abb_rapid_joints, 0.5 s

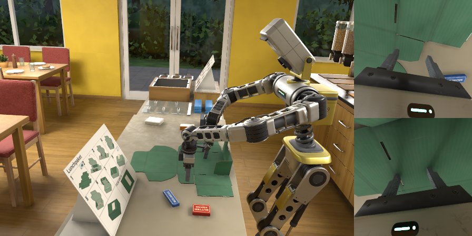R joints 64 28 -88 94 57 -79 69, 452 -88 16, 16 0 -99, 0 100 0, 70. L joints 78 26 -96 60 90 -70 33, 559 176 42, 2 -9 -100, 1 100 -9, 70. Torso joints 418. Base. Camera 639 1404 762, -2 -94 -34, -100 1 3
T_ROB_R: MoveAbsJ [63.7,27.8,-87.7,94.1,57.5,-78.6,69.1], vmax, fine, tool0;
T_ROB_R: g_MoveTo 70.1;
T_ROB_L: MoveAbsJ [77.5,26.5,-96.4,60.3,90.1,-70.5,33.0], vmax, fine, tool0;
T_ROB_L: g_MoveTo 70.4;
Set_torso [417.6];
Set_base [0.0,0.0,0.0];

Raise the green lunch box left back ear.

T_ROB_R: MoveAbsJ [63.4,27.9,-87.8,94.0,57.5,-78.3,68.9], vmax, fine, tool0;
T_ROB_L: MoveAbsJ [74.5,22.0,-96.3,53.9,89.6,-69.4,31.2], vmax, fine, tool0;
